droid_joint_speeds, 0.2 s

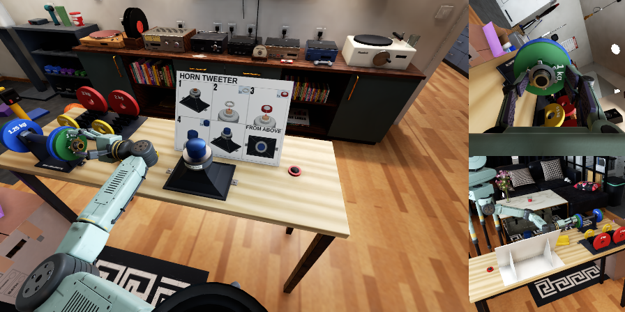R joints -58 68 86 90 22 -90 31, 883 324 911, 50 87 0, 39 -23 89, 65. Torso joints 617. Base. Camera 235 -24 1351, 69 -21 -70, -30 -96 0

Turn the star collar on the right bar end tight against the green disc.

[-0.04, -0.04, 0.03, -0.01, 0.03, 0.03, -0.03, 0.67, 0.000, 0.000, 0.000, 0.00]
